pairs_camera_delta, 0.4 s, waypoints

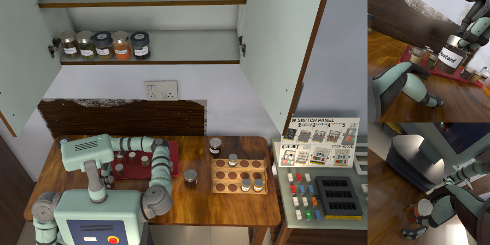R -396 304 1672, 4 69 72, -22 71 -67, 39, tips 13 11 104, 19 63 105, 4 63 105. L -402 381 1751, 93 6 37, 22 70 -68, 60, tips 13 -3 104, 18 -76 106, 3 -75 105. Base. Camera 2267, -4 -69 -73

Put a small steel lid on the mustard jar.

R: position x=-3 y=+51 z=+48 rotation rx=-0.5 ry=-13.9 rz=-14.4 grip=-14 thumb thumb_x=+2 thumb_y=+28 thumb_z=-7 index index_x=-1 index_y=-18 index_z=-5 middle middle_x=+0 middle_y=-10 middle_z=-3 | L: position x=+1 y=+0 z=+0 rotation rx=-0.2 ry=-0.3 rz=-0.2 grip=-13 thumb thumb_x=+0 thumb_y=-8 thumb_z=+0 index index_x=+0 index_y=+4 index_z=+0 middle middle_x=+0 middle_y=+8 middle_z=+0 | base forward=+0 left=+0 turn_left=+0.0
